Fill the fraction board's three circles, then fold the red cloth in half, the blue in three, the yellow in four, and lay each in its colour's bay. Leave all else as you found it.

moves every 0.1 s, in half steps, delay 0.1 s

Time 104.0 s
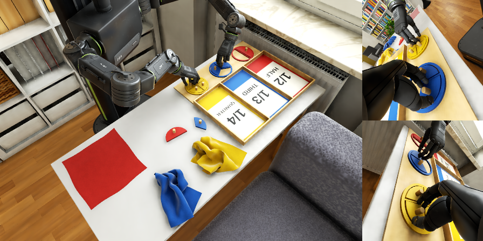C555 R502724461503600496597498525026t512520604i520558606m505559606r492534551l482533546e448656391 L543724495504600495557501582026t513480604i521442605m505441605r491465551l482467546e513663572

Rl500500502 Lr500500502l500500502
Rr500500502
Rr500500502l501499503
Rr500500502 Lr500500501l501500501
hold
R498494500 L496494499r500501501
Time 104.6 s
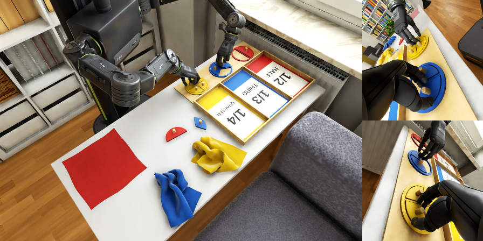C555 R502724461503600496597498525028t512519604i520559606m505559606r492534555l482533550e448656391 L543724495504600495557501582028t513481604i520440605m505440605r492466555l482467550e513663572

R498486500 L496486499
R498474500 L496474499
R498460500 L498460500
R498454500 L498454500
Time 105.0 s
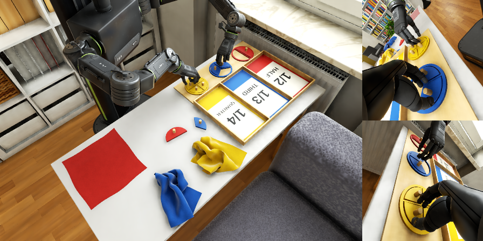C555 R502722461503600496597498525028t512519604i520559606m505559606r492534555l482532550e448655391 L543722495504600495557501582028t513481604i520440605m505440605r492466555l482467550e513663572

R496458499 L498456500
R496468499 L498466500
R498480500
hold
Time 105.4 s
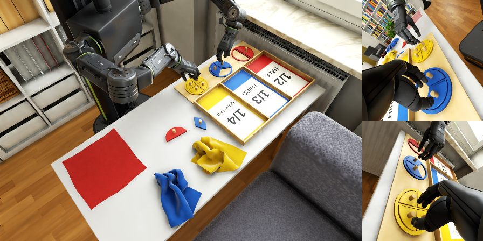C555 R502716461503600496597498525028t512519604i520559606m505559606r492534555l482532550e447651391 L543716495504600495557501582028t513481604i520440605m505440605r492466555l482467550e513661573

hold
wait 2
R492496488500502500500 L495498495500498500500
R485494473e477494480 L494496491502494502500
R473488446502506502500e452490459 L487492483502488502500
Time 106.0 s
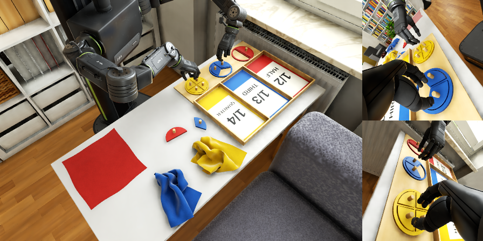C555 R502716461503600496597498525028t512519604i520559606m505559606r492534555l482532550e447650391 L543715495504600495557501582028t513481604i520440605m505440605r492466555l482467550e513661573

R463484420504508503500e428484447 L482488476504482503500
R457480401506510503500 L479486470504478503500
R451476390506512503500 L477484468503476505500e504484491
R447476387504514503500 L478484464503474505500
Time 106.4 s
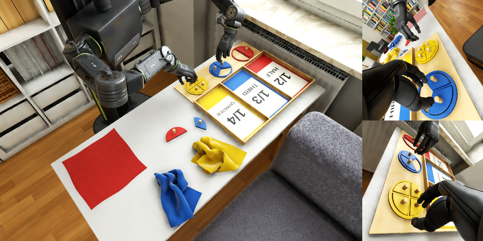C555 R498714453502600497597498523028t512519604i520559606m505559606r492534555l482532550e437649384 L541715493503600497552501585028t513481604i520440605m505440605r492466555l482467550e513660573

R443476386503514505500 L477486459503472505500
R441478388502518502500 L477488449503466505500
R436480391502522502500 L474490439501462504500
R432484394502528502500e373508469 L474492428500458502500
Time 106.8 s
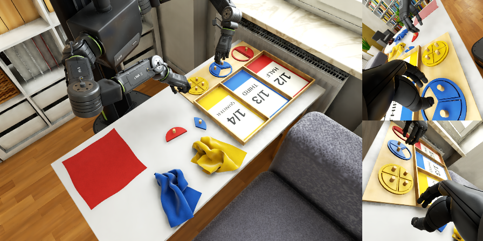C555 R491711436501600499599499516028t512519604i520559606m505559606r492534555l482532550e419648374 L538712487501600499540500592028t513481604i520440605m505440605r492466555l482467550e513657571

R427486398500532502500 L472494420500454500500
R425486399500534502500 L472498416500452500500
R425486399500534502500 L473496414498452500500e515456440
R425486399500534502500 L473498412498452500500
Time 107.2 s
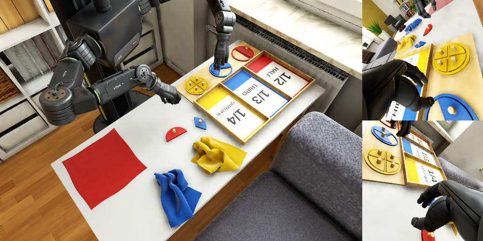C555 R479708418501600500600499500028t512519604i520559606m505559606r492534555l482532550e399650370 L534712475500600501515499599028t513481604i520440605m505440605r492466555l482467550e515654566

R425488399500534502500 L473498412498452500500
R423488399500534502500 L473498414498452498500
R423488399500534502500 L471496414498452498500
R424488401498534500500 L473496414498452498500
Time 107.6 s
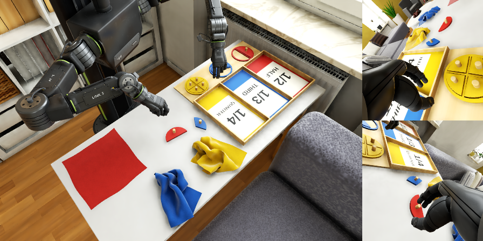C555 R468706403500600501598500482028t512519604i520559606m505559606r492534555l482532550e379657370 L530712461499600501490499599028t513481604i520440605m505440605r492466555l482467550e517646554

R424488401498534500500 L473496412498450500500
R424488401498534502500 L473498412498450500500
R425486399500534502500 L475498412498450500500e493480393
R425486399500534502500e429552542 L475498412498450498500
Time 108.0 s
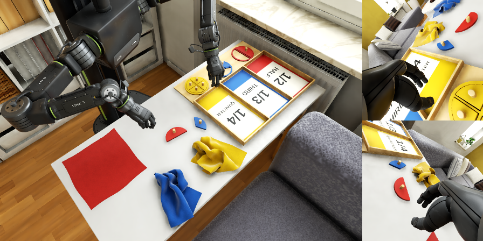C555 R458704390501600500594499467028t512519604i520559606m505559606r492534555l482532550e362665375 L527711450500600501468499595028t513481604i520440605m505440605r492466555l482467550e518640540

R423486399500534502500e438546542 L475498414498450498500
R422488403500534502500e444540541 L473498414498450498500
R417488406498534502500e444522543 L472498418498452500500
R412488411498534502500e441504544 L469498421498452500500e477518398
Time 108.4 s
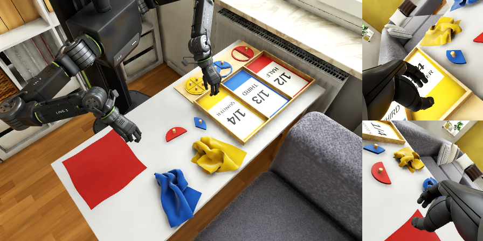C555 R447703374500600501587500451028t512519604i520559606m505559606r492534555l482532550e351672382 L523711436500600501445499583028t513481604i520440605m505440605r492466555l482467550e515638523

R405488416498532502500e438488550 L471500426498452500500e476530404
R400488421498532502500e440482552 L470502430498450500500e472532406
R396486424498530502500e440476554 L470504432498450500500
R397486429498530502500 L469504434500452498500
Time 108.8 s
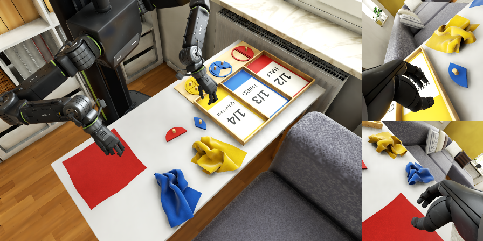C555 R432701359500600501576500435028t512519604i520559606m505559606r492534555l482532550e341672389 L518711423499600500423499564028t513481604i520440605m505440605r492466555l482467550e512641508

R400488433500528502500 L469508436500456498500e455534409
R418488445500524500500 L472518442500464498500e463550422
R438492460500518500500e479492527 L476532451498472500500e473566436
R461494477e487486516 L484548463498482500500e482572454
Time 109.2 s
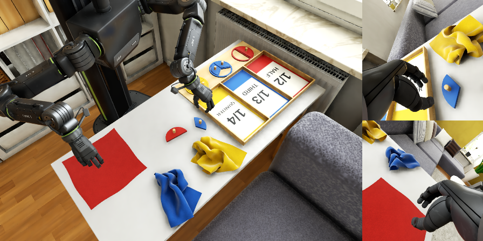C555 R417699348500600501566500425028t512519604i520559606m505559606r492534555l482532550e334670397 L514713412500600501410499544028t513481604i520440605m505440605r492466555l482467550e506646494

Re492482509 L490556474e490576468
L495556485e497574483
L497550491e500570490
L498538498e502556498
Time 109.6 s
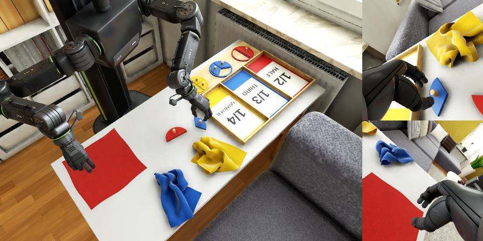C555 R412699345500600500562500422028t512519604i520559606m505559606r492534555l482532550e332668399 L512720407500600500407499537028t513481604i520440605m505440605r492466555l482467550e504656489

L500528500e501542496
Le500526500
hold
hold
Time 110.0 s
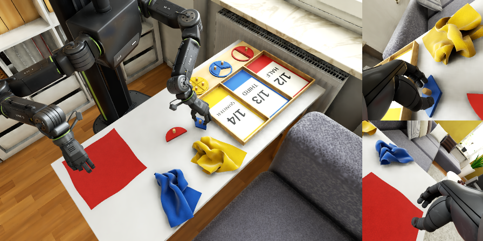C555 R412699345500600500562500422028t512519604i520559606m505559606r492534555l482532550e332668399 L512726406500600500407500537028t513481604i520440605m505440605r492466555l482467550e504664488

hold
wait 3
R501498504 L501498506
hold
hold
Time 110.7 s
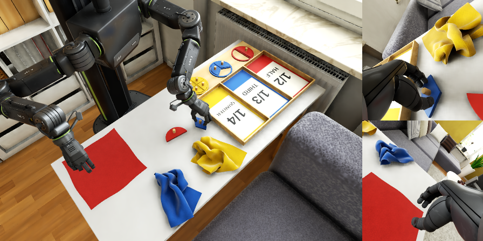C555 R412699345500600500562500422028t512519604i520559606m505559606r492534555l482532550e332668399 L512726406500600500407500537028t513481604i520440605m505440605r492466555l482467550e504664489

hold
hold
Lt500497500i500502500m500503500
Lt500495500i500505500m500505500
Lm500505500
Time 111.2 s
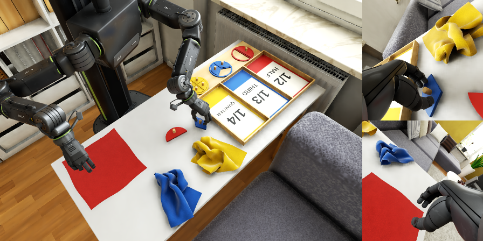C555 R412699345500600500562500422028t512519604i520559606m505559606r492534555l482532550e332668399 L512726407500600500407500537027t513481604i520441605m505441605r492466555l482467550e504664489

Lt500496500i500505500m500505500
Lt500496500i500505500m500505500
Li500505500m500505500
Lt500496500i500505500m500505500
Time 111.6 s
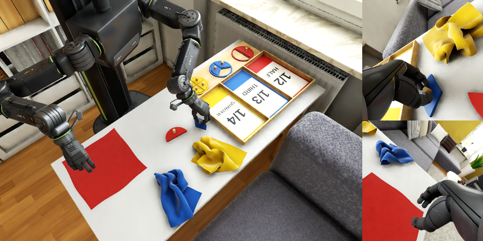C555 R412699345500600500562500422028t512519604i520559606m505559606r492534555l482532550e332668399 L512726407500600500407500537013t513474604i520448605m505449605r492466555l482467550e504664489

Lt500496500i500505500m500505500
Lt500496500i500505500m500506500
Lt499500500i500503500m500506500
Lt500496499i499502499m500501499
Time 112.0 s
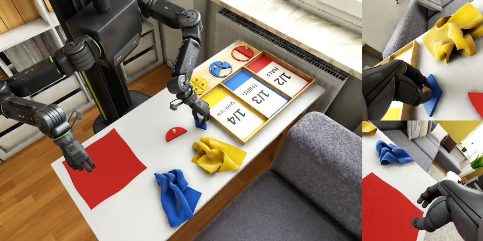C555 R412699345500600500562500422028t512519604i520559606m505559606r492534555l482532550e332668399 L512726407500600500407500537006t513472605i520453606m505454606r492466555l482467550e504664489

L500500502t501491497i499503498m500502497r500500498l500500499
Lt501489497l500500498
Lt501491497i499504498r500500497
Li499506499m500504499l501500498
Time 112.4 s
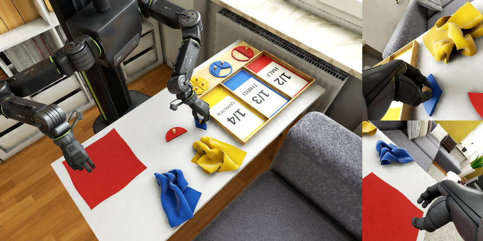C555 R412699345500600500562500422028t512519604i520559606m505559606r492534555l482532550e332668399 L512726407500600500407500537005t513470604i520452605m505454605r492466554l482467549e504664489

Li499506498r500500498l501500498
Lr500500498
Lt500491497m499504498r500500498l500500498
Lr500500498l500500498
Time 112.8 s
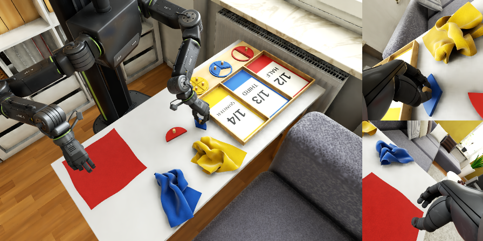C555 R412699345500600500562500422028t512519604i520559606m505559606r492534555l482532550e332668399 L512726407500600500407500537004t513471604i520453605m506455605r492467551l483467546e504664489

Lt501490497r500500498
L500490502r500499498l500499498
L500480502i498506498e502500500
L500464502t501490497e502496500
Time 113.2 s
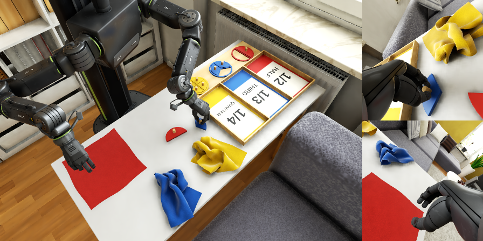C555 R412699345500600500562500422028t512519604i520559606m505559606r492534555l482532550e332668399 L512726407500600500407500537003t513470604i520453605m505455605r492466549l482467544e504664489

L499448504i498507498m500504498r500499499l500499499e503482505
L499436504
L501432508500504500500
L506440521500510500500t501490497r499499499l500499500e516458525
